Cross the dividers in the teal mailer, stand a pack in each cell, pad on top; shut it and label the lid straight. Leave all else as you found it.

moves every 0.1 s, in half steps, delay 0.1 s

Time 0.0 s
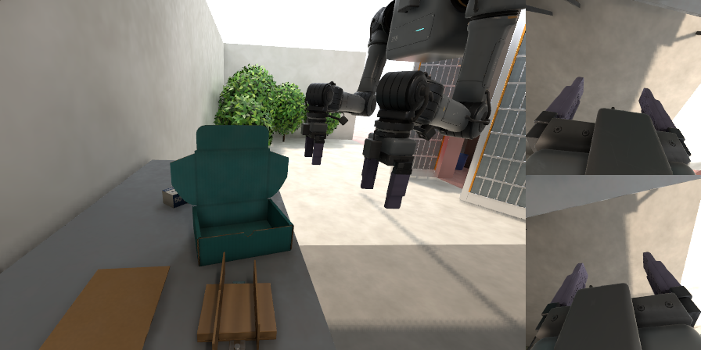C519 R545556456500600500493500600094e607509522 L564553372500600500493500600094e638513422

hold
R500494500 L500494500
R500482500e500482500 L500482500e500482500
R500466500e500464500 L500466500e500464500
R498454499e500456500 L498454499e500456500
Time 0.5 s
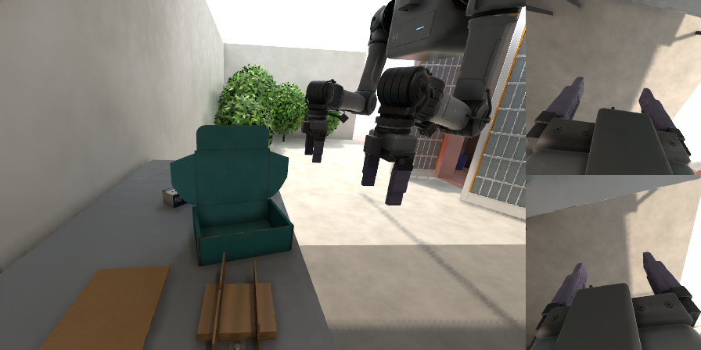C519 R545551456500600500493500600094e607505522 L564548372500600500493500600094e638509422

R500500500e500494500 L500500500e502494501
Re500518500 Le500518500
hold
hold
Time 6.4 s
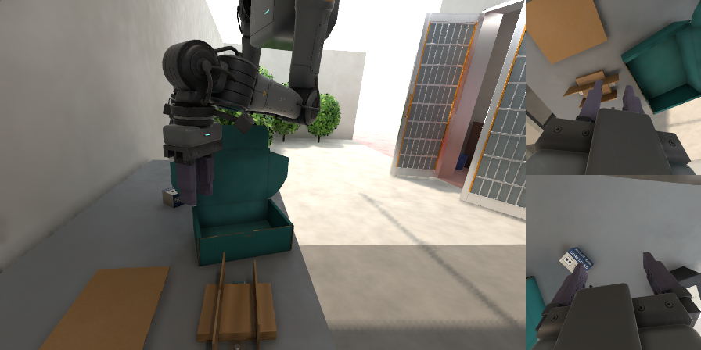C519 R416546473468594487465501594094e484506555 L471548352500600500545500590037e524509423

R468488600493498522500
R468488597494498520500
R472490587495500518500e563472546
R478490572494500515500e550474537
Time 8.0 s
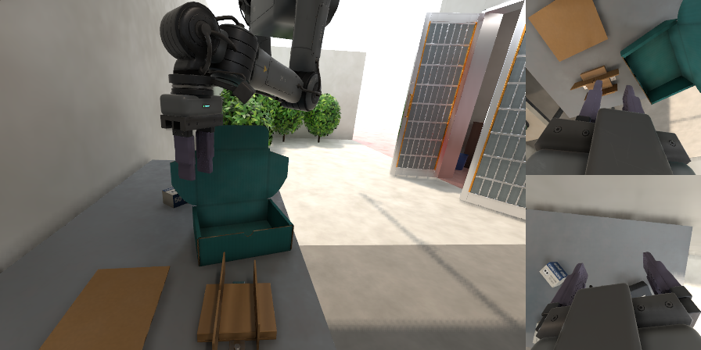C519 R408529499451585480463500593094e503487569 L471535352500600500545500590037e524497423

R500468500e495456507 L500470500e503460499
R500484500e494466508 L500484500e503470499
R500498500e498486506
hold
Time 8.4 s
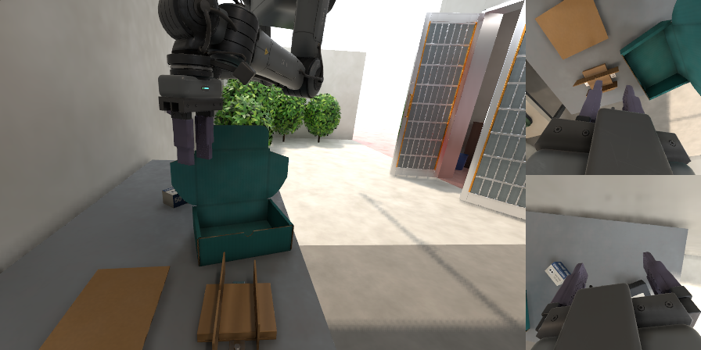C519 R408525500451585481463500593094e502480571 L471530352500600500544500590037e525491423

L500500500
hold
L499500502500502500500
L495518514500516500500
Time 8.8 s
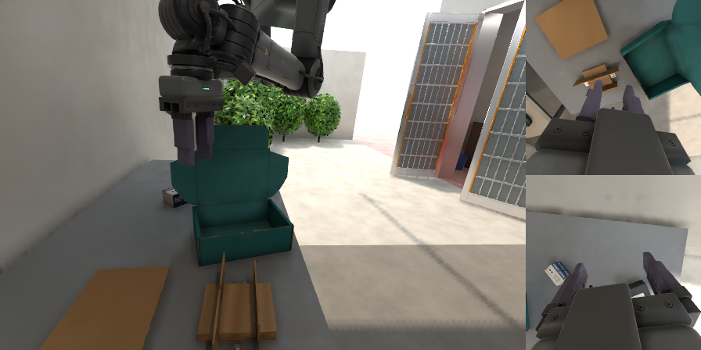C519 R408525499451585480463500593094e502480571 L471531352500600500545500589037e525491423

L491542530500534500500
L488560543500548500500
L487568547500556500500
L486572549500558500500
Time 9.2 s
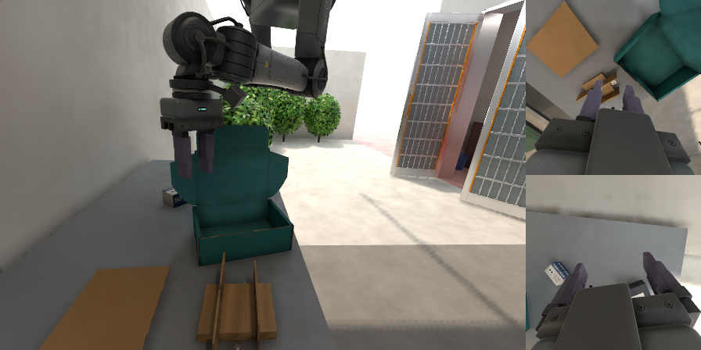C519 R408525500451585481463500593094e502480570 L469541359500600500568500574037e528491425

L485572550500558500500
L486566549499554502500
L489556541499548502500
L493536524500530500500
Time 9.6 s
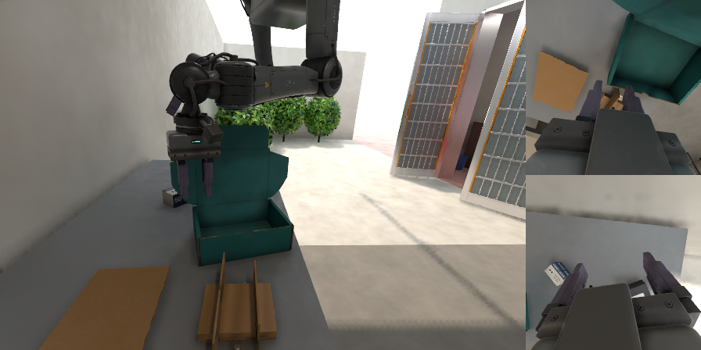C519 R408525499451585481463500593094e502480570 L466556370500600499592500539037e536490422

L496512509
L499500502502502501500
hold
hold
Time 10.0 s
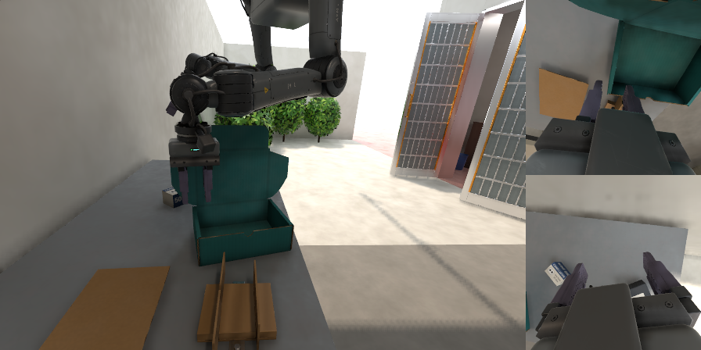C519 R408525499451585481463500593094e502480570 L466559372500600500595500530037e538490420

L498522499500498500500
L498546499
L501556496
L501556496
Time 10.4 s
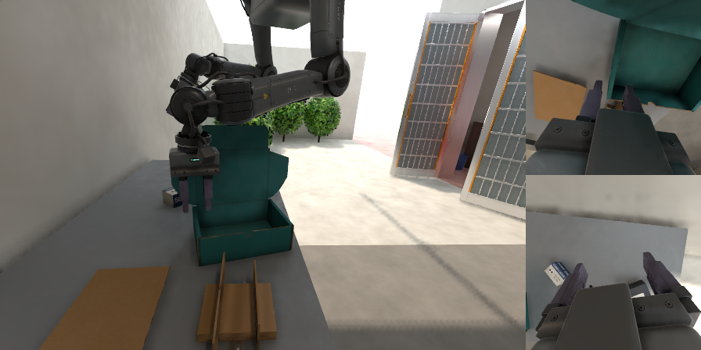C519 R408525499451585481463500593094e502480570 L466565372500600500595500531037e539490417

L500548500
L500538500499498502500
L500536500
L500536500
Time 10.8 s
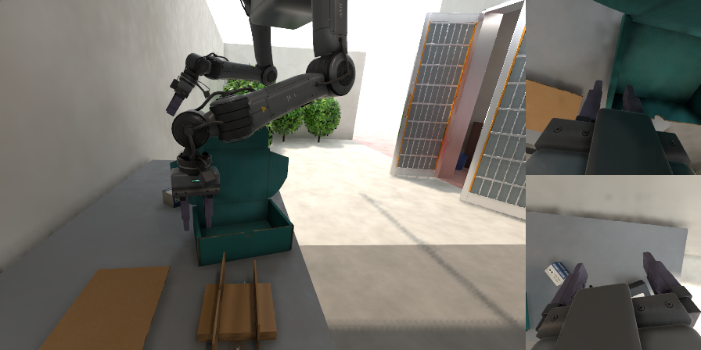C519 R408525499451585481463500593094e502480570 L466577371500600500595500532037e540490410

L500536500
L500534500
L500520500
hold
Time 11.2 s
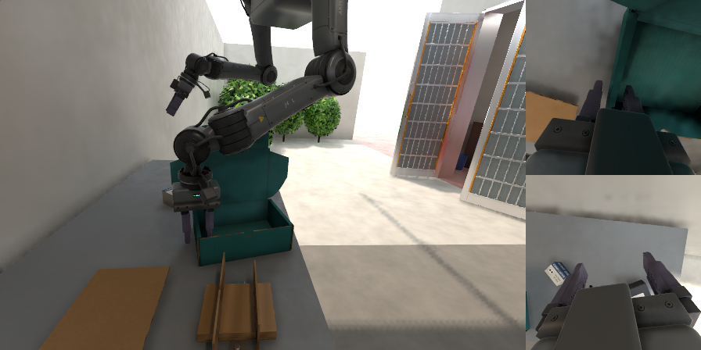C519 R408525499451585481463500593094e502480570 L466583371500600500595500532037e539490407

L500500500
L500500500500500500470
hold
hold
hold
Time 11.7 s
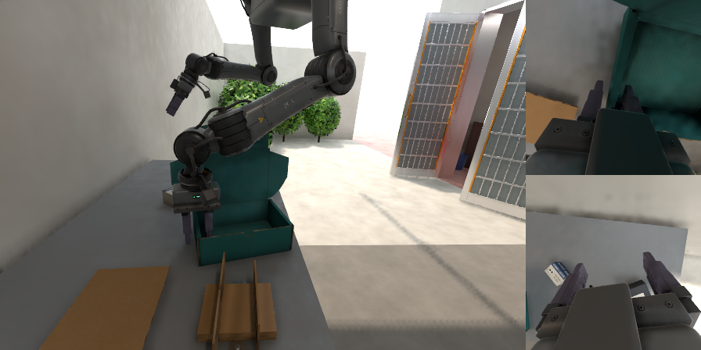C519 R408525499451585481463500593094e502480570 L466583371500600500595500532027e539490406

hold
hold
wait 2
L500476500
L498452499
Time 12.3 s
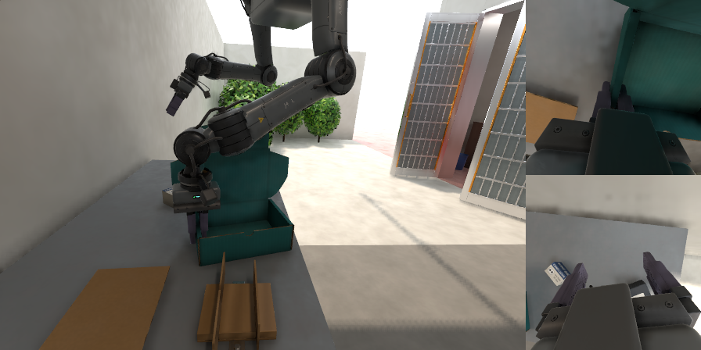C519 R408525499451585481463500593094e502480570 L466583371500600500595500532013e539490407

L497444498
L490446493501496498500
L476456486501478498500
L461468478500460500500
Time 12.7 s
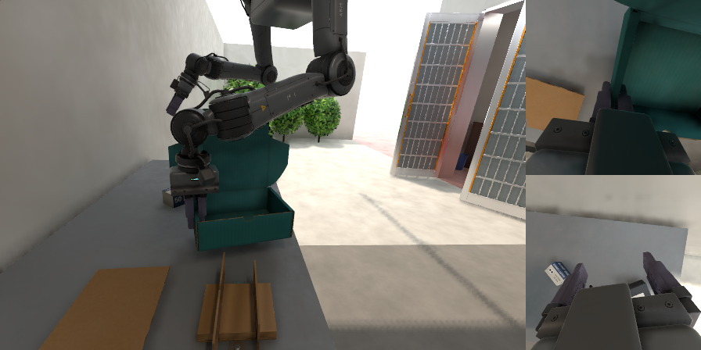C519 R408525500451585481463500593094e502480570 L465572370500600499594500533013e539490411

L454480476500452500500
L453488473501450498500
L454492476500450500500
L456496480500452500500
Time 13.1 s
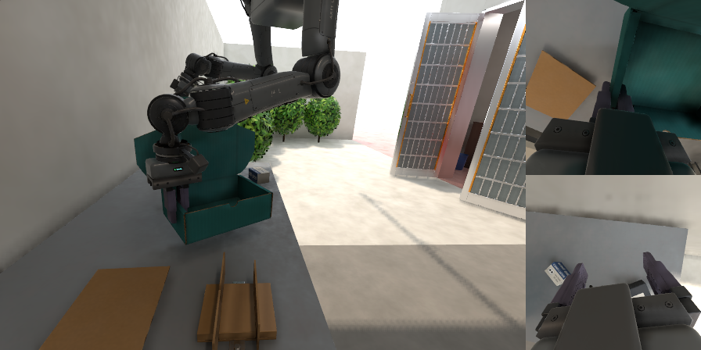C519 R408525500451585481463500593094e502480571 L454567364500600500575500566013e527491410

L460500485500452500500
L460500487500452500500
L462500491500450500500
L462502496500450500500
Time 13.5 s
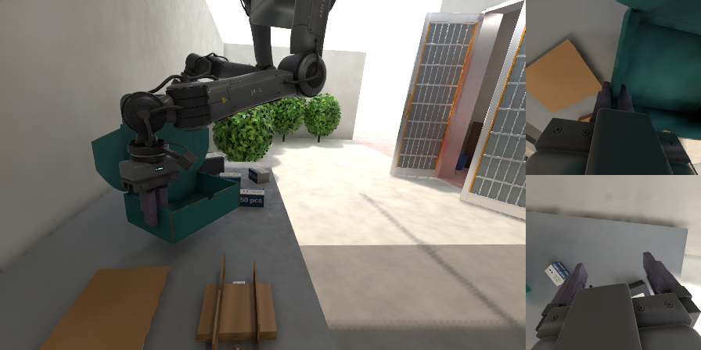C519 R408525499451585481463500593094e502480571 L446567361500600500549500587013e521491408

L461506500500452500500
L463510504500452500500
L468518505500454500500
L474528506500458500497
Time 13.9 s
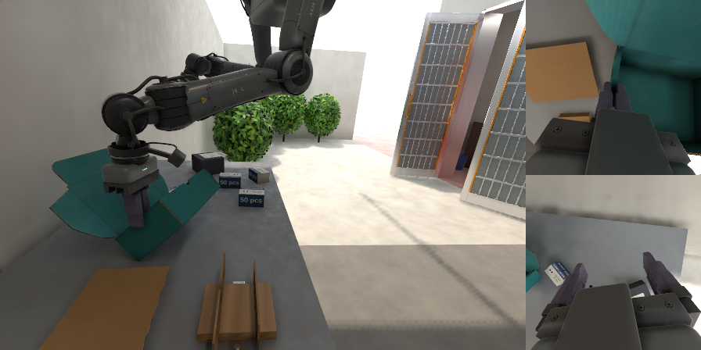C519 R408525499451585481463500593094e502480571 L438568361500600500513500599009e512490407

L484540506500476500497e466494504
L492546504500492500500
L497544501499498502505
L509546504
